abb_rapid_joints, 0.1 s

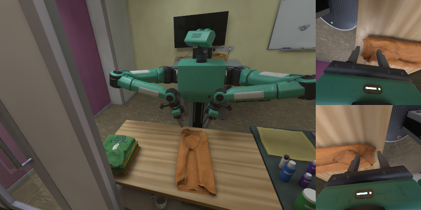R joints 103 45 -108 136 -87 59 -8, 382 -94 880, -3 31 -95, -99 -12 0, 54. L joints 101 38 -106 138 -95 60 15, 365 56 882, 3 -31 -95, 100 8 0, 52. Torso joints 541. Base. Camera 1184 15 1458, -83 -28 -48, -28 96 -7
T_ROB_R: MoveAbsJ [103.3,44.7,-108.4,135.5,-87.5,59.3,-8.3], vmax, fine, tool0;
T_ROB_R: g_MoveTo 54.2;
T_ROB_L: MoveAbsJ [101.5,37.8,-105.6,138.0,-95.3,60.4,15.1], vmax, fine, tool0;
T_ROB_L: g_MoveTo 52.4;
Set_torso [540.6];
Set_base [0.0,0.0,0.0];

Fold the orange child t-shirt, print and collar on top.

T_ROB_R: MoveAbsJ [102.9,44.9,-108.5,136.5,-88.3,58.9,-6.1], vmax, fine, tool0;
T_ROB_L: MoveAbsJ [101.1,38.1,-105.7,138.2,-96.2,60.0,16.2], vmax, fine, tool0;
